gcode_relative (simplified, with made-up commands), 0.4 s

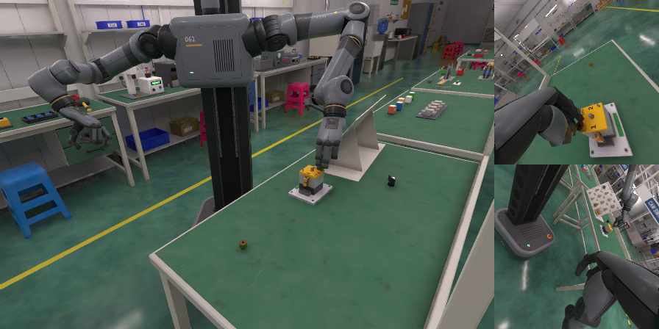R 400 -366 835, 24 -11 -96, -16 98 -15, 36, tips 17 10 114, 27 82 115, 6 44 74, -13 40 67. L 409 370 787, 0 0 -100, -97 26 0, 0, tips 7 -49 117, 25 -62 127, 6 -56 124, -14 -43 56. Base. Camera 1151 225 1163, -88 -10 -46, -9 100 -5

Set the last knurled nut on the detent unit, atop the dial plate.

T1 G91 G1 X0.0 Y0.0 Z0.0 A0.0 B0.0 C0.0 S35.9
T2 G91 G1 X0.0 Y0.0 Z0.0 A0.0 B0.0 C0.0 S31.5
T2 M100 (thumb) 5.8 26.7 4.2
T2 M100 (index) 1.3 -9.1 -1.0
T2 M100 (middle) 0.0 -16.4 1.0
T2 M100 (ring) -0.2 2.0 6.5
